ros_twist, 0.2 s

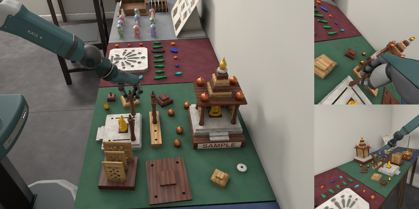R 577 130 140, 0 0 -100, 98 21 0, 6, tips 14 35 125, 23 54 125, 6 59 126. Base. Camera 685 -630 766, -1 75 -66, 100 -2 -4

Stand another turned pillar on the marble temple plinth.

twist: {linear: {x: 0.000, y: 0.001, z: -0.042}, angular: {x: 0.00, y: 0.00, z: 0.00}}
gripper: {position: 0.000}
thumb: {thumb_x: 0.000, thumb_y: 0.000, thumb_z: 0.000}
index: {index_x: 0.000, index_y: 0.000, index_z: 0.000}
middle: {middle_x: 0.000, middle_y: 0.000, middle_z: 0.000}
cmd_vel: {linear: {x: 0.000, y: 0.000}, angular: {z: 0.00}}
